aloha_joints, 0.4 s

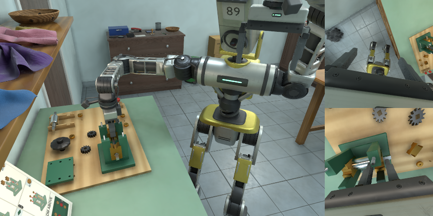R joints 65 83 -59 109 -91 96 -107, 371 -411 930, 0 0 -100, -74 -68 0, 33. L joints 160 4 -140 57 -17 110 -148, 392 94 1305, 0 0 -100, 0 -100 0, 110. Torso joints 369. Base. Camera 969 80 1486, -78 -35 -51, -40 91 0
[2.798, 0.070, -2.438, 0.987, -0.290, 1.916, -2.582, 1.00, 1.127, 1.449, -1.038, 1.906, -1.592, 1.672, -1.872, 0.30, 0.369, 0.000, 0.000, 0.000]

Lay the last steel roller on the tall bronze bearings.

[2.798, 0.070, -2.438, 0.986, -0.290, 1.916, -2.581, 1.00, 1.225, 1.428, -0.953, 1.875, -1.543, 1.842, -1.833, 0.30, 0.369, 0.000, 0.000, 0.000]
